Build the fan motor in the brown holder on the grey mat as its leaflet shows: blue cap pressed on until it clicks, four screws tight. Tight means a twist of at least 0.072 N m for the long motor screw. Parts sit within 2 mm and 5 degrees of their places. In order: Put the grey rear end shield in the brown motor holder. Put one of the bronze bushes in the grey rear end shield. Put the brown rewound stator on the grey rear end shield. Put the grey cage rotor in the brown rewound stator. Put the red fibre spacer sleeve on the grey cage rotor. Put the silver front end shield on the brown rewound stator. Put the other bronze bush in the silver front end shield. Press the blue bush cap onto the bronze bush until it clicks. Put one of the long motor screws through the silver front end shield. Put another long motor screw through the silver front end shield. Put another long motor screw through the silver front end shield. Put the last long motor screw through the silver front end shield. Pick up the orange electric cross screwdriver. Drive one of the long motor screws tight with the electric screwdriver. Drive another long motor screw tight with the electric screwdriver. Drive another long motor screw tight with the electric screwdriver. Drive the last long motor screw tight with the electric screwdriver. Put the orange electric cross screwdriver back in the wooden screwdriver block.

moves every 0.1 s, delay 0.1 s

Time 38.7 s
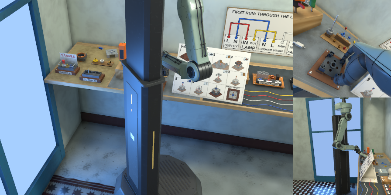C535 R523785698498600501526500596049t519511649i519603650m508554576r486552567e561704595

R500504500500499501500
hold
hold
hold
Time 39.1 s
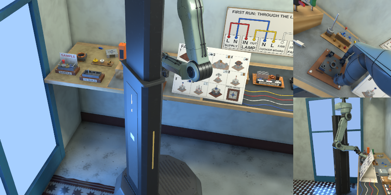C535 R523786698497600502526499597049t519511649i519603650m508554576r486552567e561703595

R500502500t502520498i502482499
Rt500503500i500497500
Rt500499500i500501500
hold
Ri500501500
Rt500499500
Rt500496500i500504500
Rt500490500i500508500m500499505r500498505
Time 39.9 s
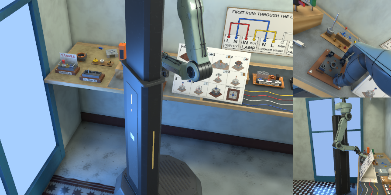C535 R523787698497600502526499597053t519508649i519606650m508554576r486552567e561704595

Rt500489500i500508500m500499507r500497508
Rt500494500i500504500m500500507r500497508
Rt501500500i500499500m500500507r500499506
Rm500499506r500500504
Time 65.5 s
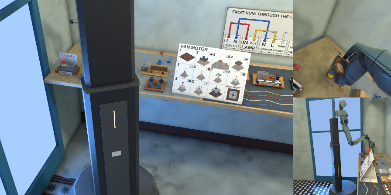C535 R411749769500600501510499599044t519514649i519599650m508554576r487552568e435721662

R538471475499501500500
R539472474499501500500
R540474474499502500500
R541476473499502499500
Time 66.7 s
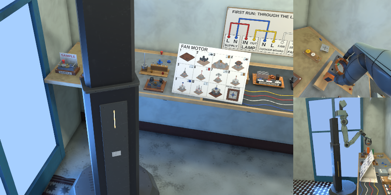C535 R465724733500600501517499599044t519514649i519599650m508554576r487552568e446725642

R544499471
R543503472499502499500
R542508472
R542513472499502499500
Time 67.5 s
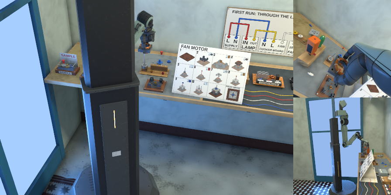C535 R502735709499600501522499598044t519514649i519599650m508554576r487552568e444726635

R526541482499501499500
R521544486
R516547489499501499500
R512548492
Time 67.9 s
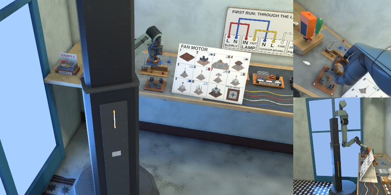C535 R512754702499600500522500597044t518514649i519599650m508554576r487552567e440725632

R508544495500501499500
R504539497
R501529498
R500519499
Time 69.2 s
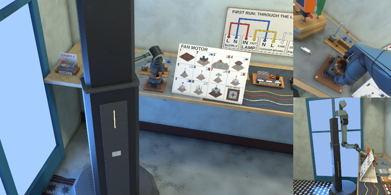C535 R515780700500600500523500597044t518514649i519599650m508554576r487552567e436725631

R500504499
R500503500
R500502500
R500501500
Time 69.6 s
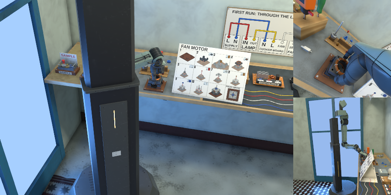C535 R515782700500600500523500597044t518514649i519599650m508554576r487552567e436725631

R500500500
R500500500
R500500500
hold
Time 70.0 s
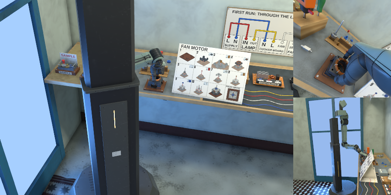C535 R515783700500600500523500597044t518514649i519599650m508554576r487552567e436725631

hold
R500501500t501517499i502484499
Rt501500500i500499500
Rt500499500i500501500
hold
Rt499500500i500501500
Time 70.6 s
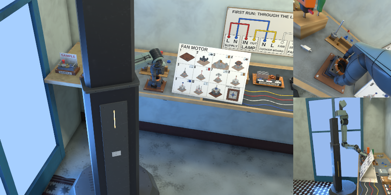C535 R516783700500600500523500597047t519511649i519601650m508554576r487552567e436725631

hold
Rt500496500i500504500m500500501r500500501
Rt501491500i500509500m500499506r500498506
Rm500500507
Rt501496500i501503500m500500507r500499506
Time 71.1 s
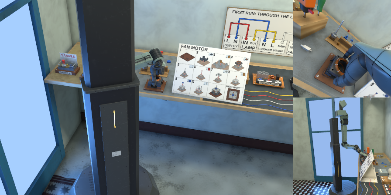C535 R515784700500600500523500597056t519505649i519608650m508554580r487550571e436725631

Ri501499500m500500506r500499506
Rt500501500m500499505r500499506
Rt500501500i500499500m500499504
hold
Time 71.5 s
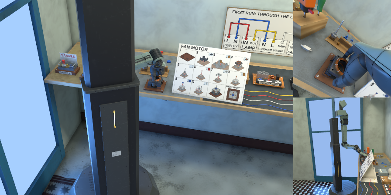C535 R515784700500600500523500597058t519503649i520609650m508553587r487549578e436725631

R500495500t501503500i500496500r500500501
R500487500t501507500i500493500
R499477501t500510500i500490500
R498468503t500511500i500490500
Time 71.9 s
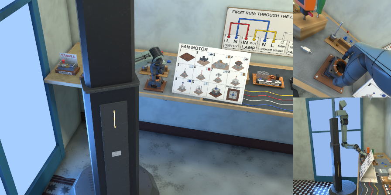C535 R515780700500600500524500597051t520508649i520603650m508553589r487549579e436725631

R497461509500501500500t500511500i500489500
R495457517500502500500t500510500i500489500
R492459526501503500500t500509500i500489500
R489464534501504500500t500509500i501489500
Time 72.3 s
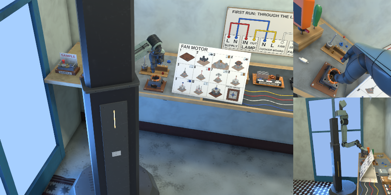C535 R514762705501600501526499597030t520521649i520589650m508553589r487549580e438725631

R487471541501504500500t500509500i500494500
R486478545502505500500t500509500i500495500
R485486547502505500500t500501500i500497500
R485493548502505500500t501509497i502486497m500500498r500500498
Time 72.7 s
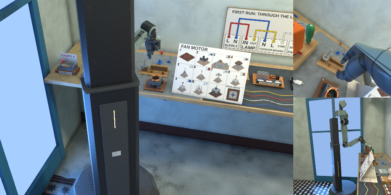C535 R508750724501600502533498594015t520532649i520580650m508553589r487549580e444726635

R485500545503505500500t500501500i500498500m499500501r500499500
R487507539503504499500t500504499i500498499m499500501
R491512528502503499500t500511497i501491497m500500498r500500498
R495515516t500499501i500503501m500500501r500500501
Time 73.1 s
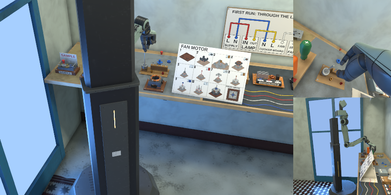C535 R502751742503600504539495592009t520536648i521574649m508553589r487548579e449725642

R498512507t500502500i500499500m500499500r500501500
Rt500494502i499508502m500500502r500500502
R500501499t500497501
Ri499505501
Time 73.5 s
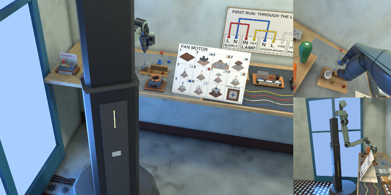C535 R501755745503600504540495592007t520537648i521574649m508552589r487549579e449725643

hold
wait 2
R500501500
hold
hold
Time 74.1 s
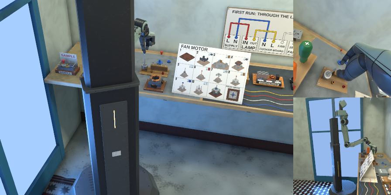C535 R501755745503600505540495592011t520535649i521577650m508553590r487548580e449725643

hold
R497504500500501501500
R496508500
R497510500
R499511500
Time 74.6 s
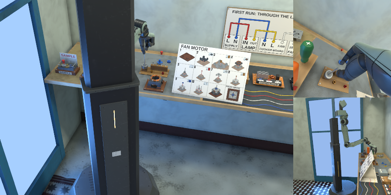C535 R500757745502600505541495591011t520535649i521577650m508553590r487548580e448725642

R500513500
R500514500
R500513500
R500510500
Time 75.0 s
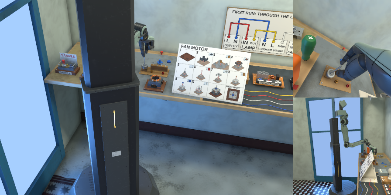C535 R500763745502600505541495591011t520535649i521577650m508553590r487548580e448725641

R500506500
hold
hold
Rt500503500i500499500
Rt500506500i500496500
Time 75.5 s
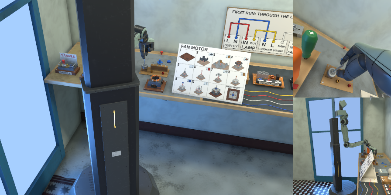C535 R500766745502600505541495591011t520535649i521577650m508553590r487548580e447725641

hold
Rt500505500i501496500
Rt500504500i501496500
Rt500504500i501496500
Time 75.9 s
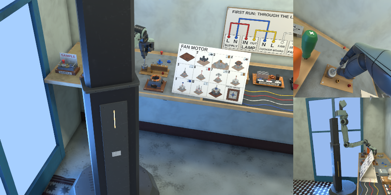C535 R500766745502600505541495591002t520541649i521573650m508553590r487548580e447725641

Rt500504500i500496500
Rt500504500i500496500
Rt499502500i500496500
Rt500503499i500498499
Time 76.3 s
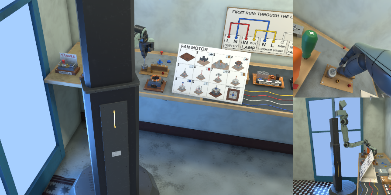C535 R500766745502600505541495591000t520545649i522569650m508553590r487548580e447725641

Rt501507498i501494498m500500497r500500497
Rt501511496i502491496m500499496r500500496
Rt501511496i502490496
Rt501511496i502489496m500500496r500500496
Rm500500496
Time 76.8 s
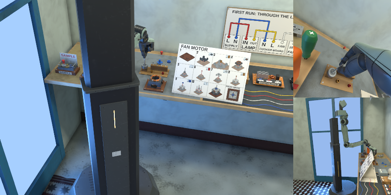C535 R500766745502600505541495591000t520547648i522568650m508552586r487548576e447725641

Rm500500496r500500497
Rm500500496r500501497
R500498500
R500492500m500500496r500501497
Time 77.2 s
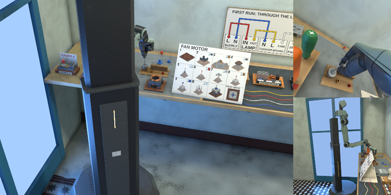C535 R500766745502600505541495591000t520547648i522568650m508552581r487549572e447725641

R500484499
R501475496m500501497r500501497
R503468491500501500500
R507467481500502500500
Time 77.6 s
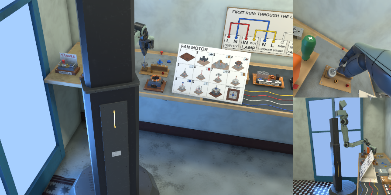C535 R500760745502600505541495591000t520547648i522568650m508553577r487550569e448725641

R510470470500503500500m500501499r500501499
R512475462500504500500
R514481457499505500500
R515488456499505500500
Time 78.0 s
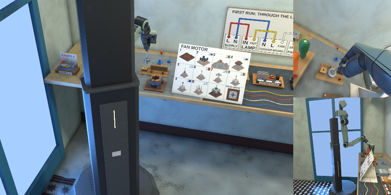C535 R504747733503600506545494589000t520547648i522568650m508554576r487551567e446725637

R515493455500505500500
R515498455500505499500
R515502456499505499500
R512507462499504500500
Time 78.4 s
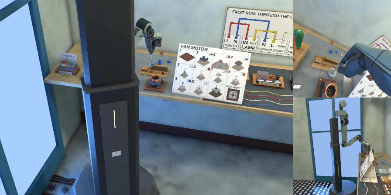C535 R511743713504600507551492586000t520547648i522568650m508554576r487551567e439725630

R510511469499503500500
R507514480
R503513491499501499500
R501507496
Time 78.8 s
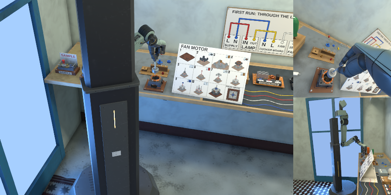C535 R515747700504600506555493583000t520547648i522568650m508554576r487551567e432725628

R500502498
hold
hold
R500503500501501499500
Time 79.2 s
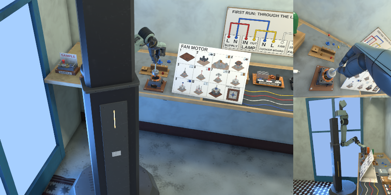C535 R515749699505600505555493583000t520547648i522568650m508554576r487551567e431725627

R500508500
R500512499501500499500
R500514499
R500514500t502511497
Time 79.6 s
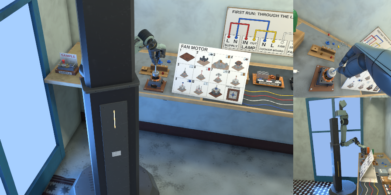C535 R516753699506600506556491583000t520547648i522568650m508554576r487551567e429724626

R500513500
R500510500
R500507500
R499506500
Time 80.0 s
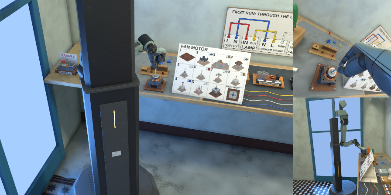C535 R516759699506600507556491583000t520547649i522568650m508554576r487551567e427724625

R499506499
R500505499
R500505500
R500505500
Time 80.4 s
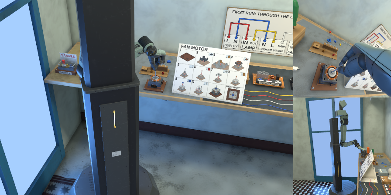C535 R516762699506600507556491583000t520547649i522568650m508554576r487551567e427724624

R500505500
hold
hold
hold
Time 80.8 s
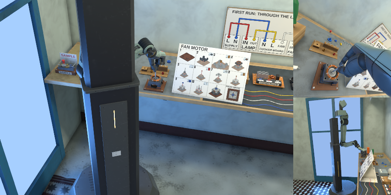C535 R516764699506600507556491583000t520547649i522568650m508554576r487551567e426724624

hold
R500500500t501505498i500495498
Rt501500500i500499500
Rt500499500i500501500
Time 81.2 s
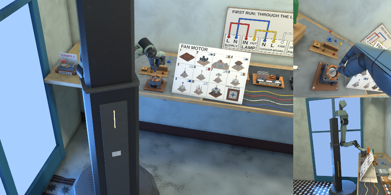C535 R516764699506600507556491583000t520547649i522568650m508554576r487551567e426724624

hold
Rt500499500i500501500
Rt500499500i500501500
Rt500495500i499505500m500500501r500500501
Rt500492500i499507500m500501504r500498506
Rm500498508
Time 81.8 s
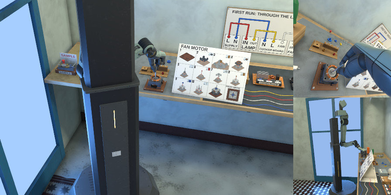C535 R516764699506600507556491583002t520542649i522573650m508554576r487551568e426724624

Ri499502500m500498509r500499506
Ri500499500m500499507r500499506
Rm500501504r500499506
Ri500499500m500500503
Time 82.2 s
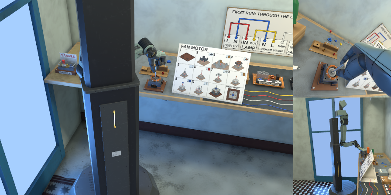C535 R516764699506600507556491583009t519537649i521576650m508553586r487549577e426724624

hold
R500496500t500498500i499502500m500500502
R500488500m500500501
R494484504
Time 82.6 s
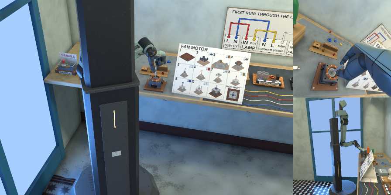C535 R516763699506600507556491583010t519536649i521577650m508553589r487548579e426724624

R484484512501502501500
R478489521502505502500
R480496531503509504500
R487504535504512505500
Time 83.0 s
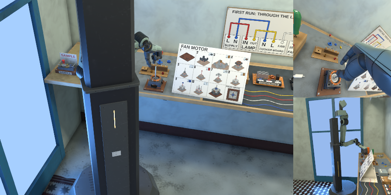C535 R509757706505600508561491579011t519535649i520578650m508553589r487548579e427723621

R496510533505514505500
R504515530505514505500
R509518527505514505500
R513521524505514506500
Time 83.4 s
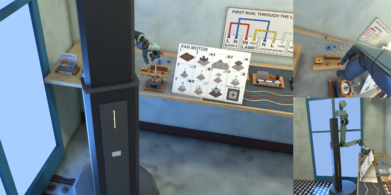C535 R508762720499599514576491564011t519535649i520578650m508553589r487548579e434724623

R518523522505514505500
R525526519505514505500
R530529514505514505500
R532528508504512503500
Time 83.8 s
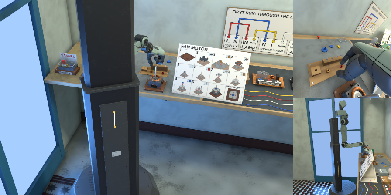C535 R516773730495597522589495545011t519535649i520578650m508553589r487548579e441725631

R531524501502508502500
R526518495501504501500
R519512493501502500500
R511507495
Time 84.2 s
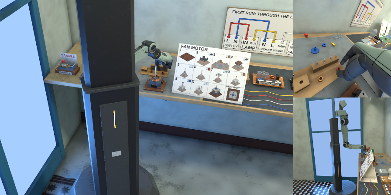C535 R529782731493597525593497536011t519535649i520578650m508553589r487548579e447725638

hold
R501500499
hold
hold
R499502502
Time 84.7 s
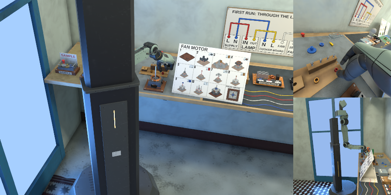C535 R531783730494596526593496536011t519535649i520578650m508553589r487548579e448725638

R498505504
R497506505
R498505504
R499506502
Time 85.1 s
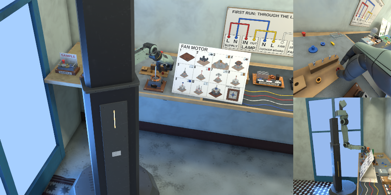C535 R530786731494596526593496536011t519535649i520578650m508553589r487548579e448725639

R499509500
R500510500
R500508500
R500505500
